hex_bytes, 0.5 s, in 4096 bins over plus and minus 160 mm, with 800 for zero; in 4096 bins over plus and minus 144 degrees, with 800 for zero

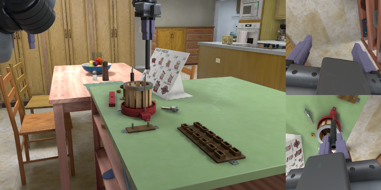R 20 38 983, 0 100 -1, -71 -1 -70, 16. L -545 82 1132, 0 100 0, 98 0 -20, 94. Base. Camera 380, 0 27 96, 100 0 0

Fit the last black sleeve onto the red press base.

77C80183E800800800FFF800800800800800800000800800800
